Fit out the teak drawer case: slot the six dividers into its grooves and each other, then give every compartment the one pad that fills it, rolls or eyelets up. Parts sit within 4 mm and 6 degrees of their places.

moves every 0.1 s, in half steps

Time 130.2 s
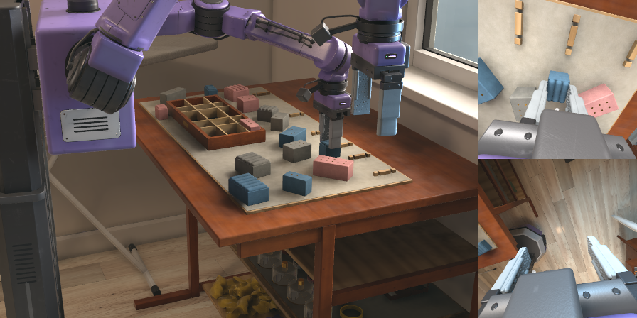C522 R552594518500600500521500402094e480525559 L554656661500600501540500408032e482585702

L427432566
L407456582e431464613
L397480592e417482616
L395492595e406492610
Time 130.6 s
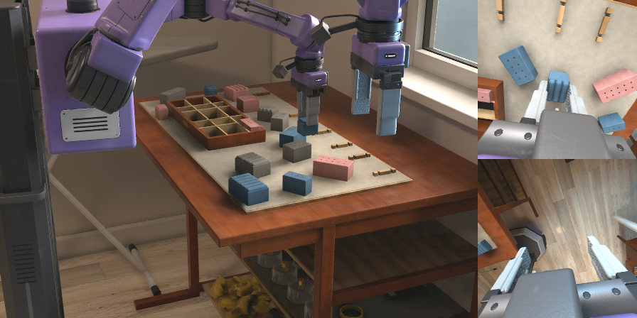C522 R552594518500600500521500402094e480525559 L540646674501600500540500408032e471578721

L395498595e399494600
L392500593e394500590
L391500595e389506579
L392502596e379512572
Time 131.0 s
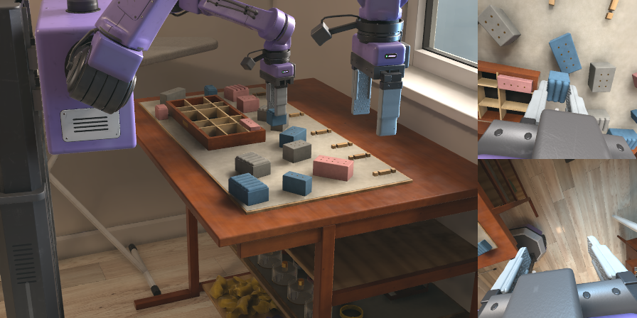C522 R552594518500600500521500402094e480525559 L521646691501600500540500408032e452578737

L394502597
L395502595
L393500594
L393500594
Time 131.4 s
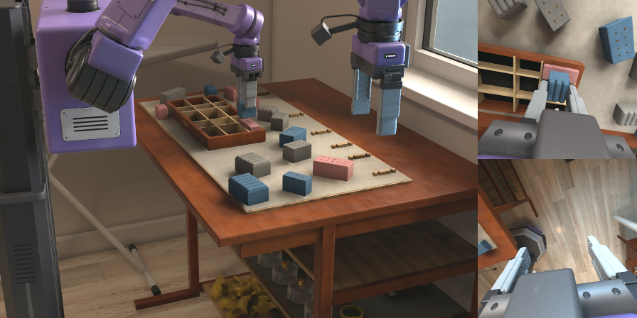C522 R552594518500600500521500402094e480525559 L503646707501600500540500408032e429580747

L393500594
L393502594
L393502594
L393502594
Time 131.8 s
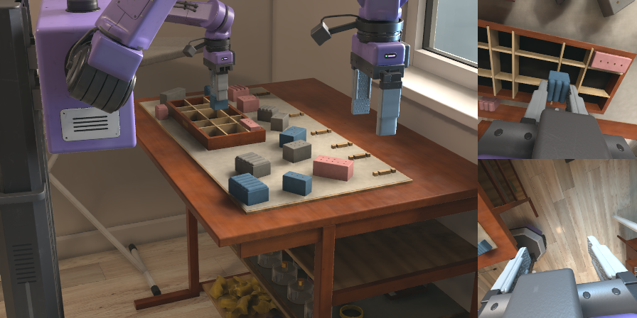C522 R552594518500600500521500402094e480525559 L484646724501600500540500408032e403587748

L393502594
L399502590502502501500e384536456
L418508572e412522461
L443514551
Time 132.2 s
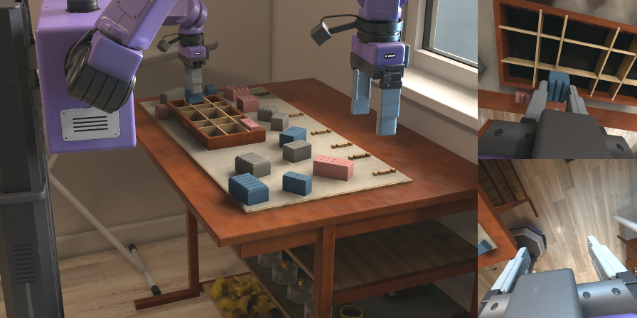C522 R552594518500600500521500402094e480525559 L466646739501600500539500408032e382594741

L470514526
hold
hold
hold
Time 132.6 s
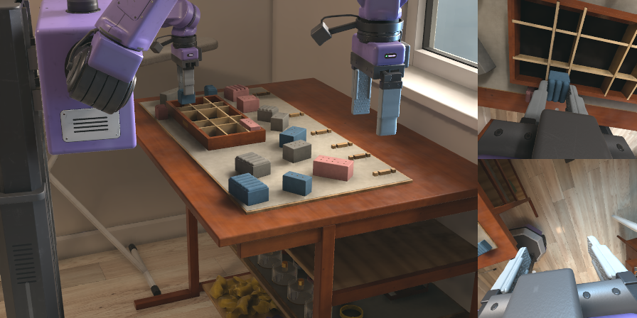C522 R552594518500600500521500402094e480525559 L463648743500600501539500408032e379594739

hold
L500514500
L500528500
L499538502
L500538500
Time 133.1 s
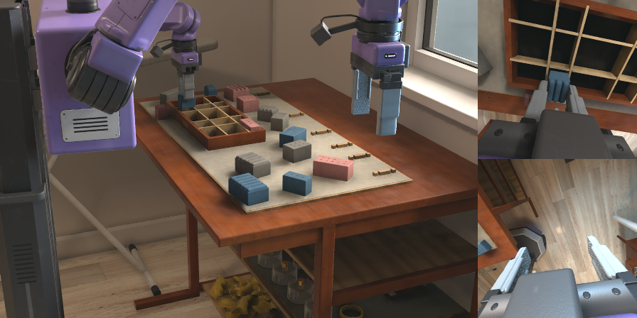C522 R552594518500600500521500402094e480525559 L463652743500600501539500408032e379595739

L500540500
L500540500
L500532500
L500520500
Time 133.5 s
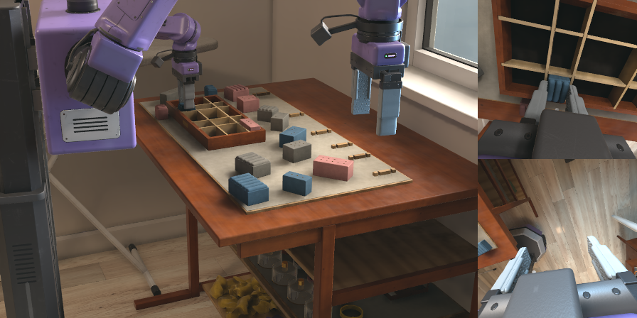C522 R552594518500600500521500402094e480525559 L463659743500600501539500408032e379595739

L500508500
hold
hold
L500500500500500500510
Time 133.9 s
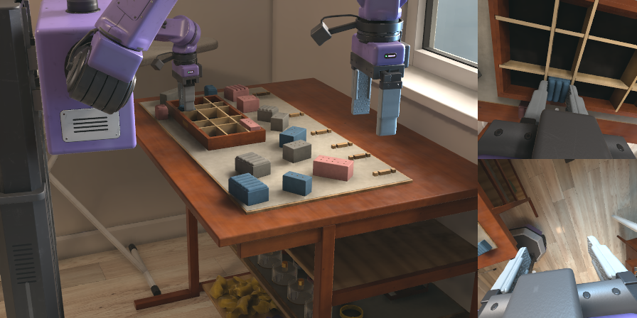C522 R552594518500600500521500402094e480525559 L463660743501600501539500408032e379595739

L500500500500500500509
L500496500
L497476501
L489456502
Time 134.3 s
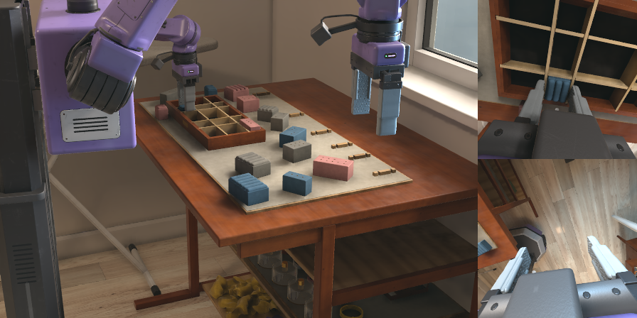C522 R552594518500600500521500402094e480525559 L463659743501600501539500408041e379595739

L446454511500502500500
L405468522499504502500e417524437
L394492524499504502500
L414506518
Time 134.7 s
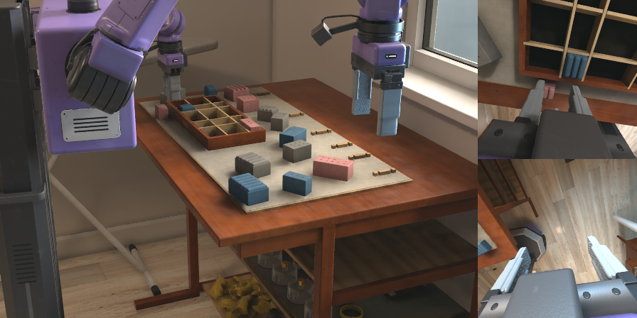C522 R552594518500600500521500402094e480525559 L450653745501600500538500407041e367598730

L452512510
hold
hold
hold
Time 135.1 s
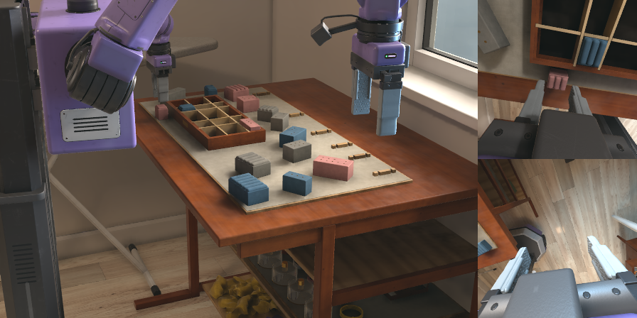C522 R552594518500600500521500402094e480525559 L444654747500600500537500407041e363599726

hold
L500510500500500500508
L500522500
L500528500
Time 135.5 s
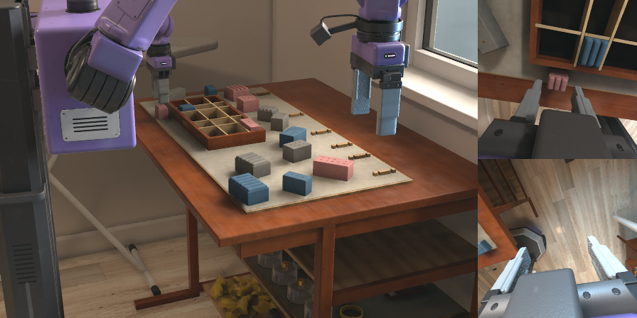C522 R552594518500600500521500402094e480525559 L444656747500600500537500407049e363600726

L500528500
L500524500
L500522500
L500514500
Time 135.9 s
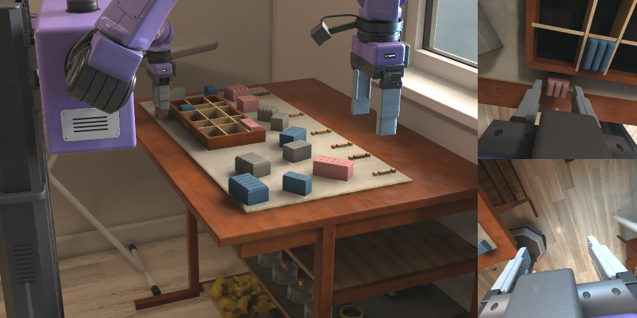C522 R552594518500600500521500402094e480525559 L444660747500600500537500407049e363601726

hold
hold
L500500500500500500476
hold
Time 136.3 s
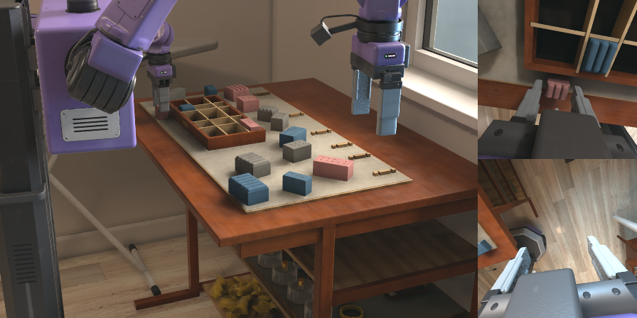C522 R552594518500600500521500402094e480525559 L444661747500600500537500407035e363601726

hold
hold
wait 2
L500482500500500500490
L502460501
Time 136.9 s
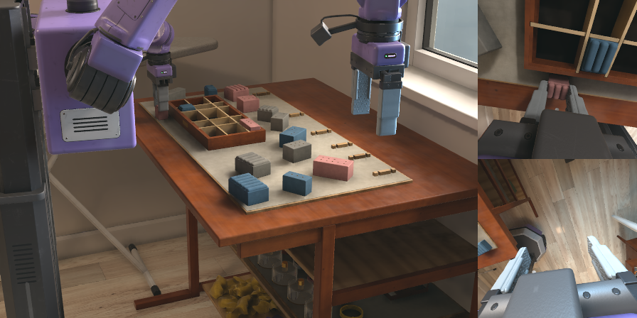C522 R552594518500600500521500402094e480525559 L444661747500600500537500407033e363601726

L513428502e510484514
L531414504e527478531
L568430508
L603460513
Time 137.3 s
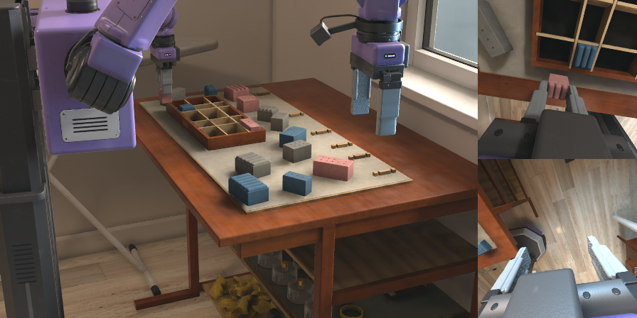C522 R552594518500600500521500402094e480525559 L449648747500600500537500407032e367597730

L627486517499498502500
L636496519
L636500519
L628502516502498497500
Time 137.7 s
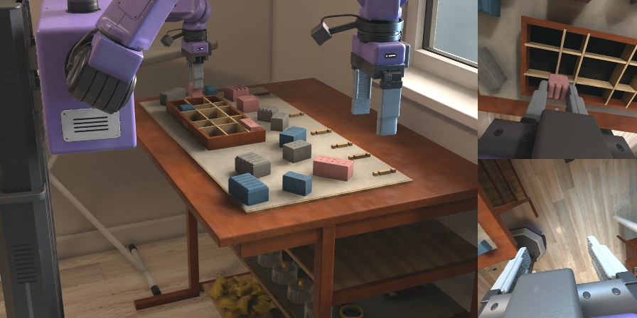C522 R552594518500600500521500402094e480525559 L472646751498600499538500407032e389591744

L601506512
L569514509
L534512507
L514508505
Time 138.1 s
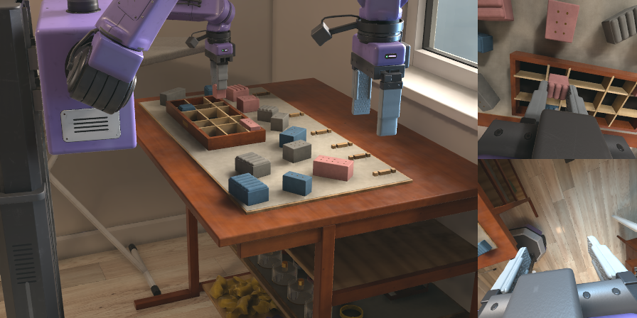C522 R552594518500600500521500402094e480525559 L486648753500600500539500408032e403587748

hold
hold
hold
L498514499
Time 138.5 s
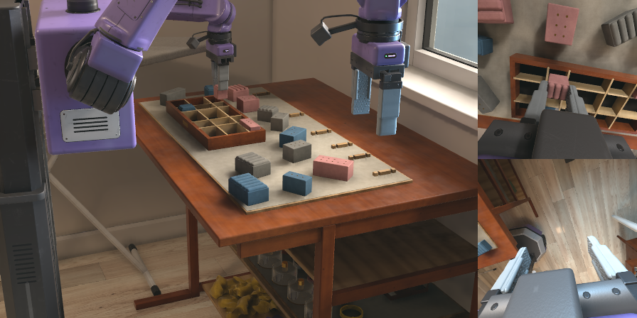C522 R552594518500600500521500402094e480525559 L487648753500600500539500408032e403587748

L498528499
L498538499
L500538500
L500540500
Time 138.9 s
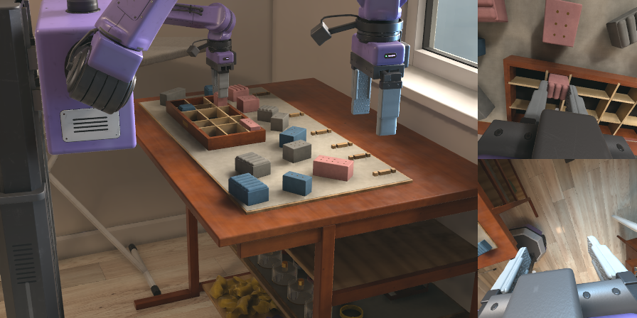C522 R552594518500600500521500402094e480525559 L486654753500600500539500408032e403588748

L500540500
L500530500
L500520500
hold
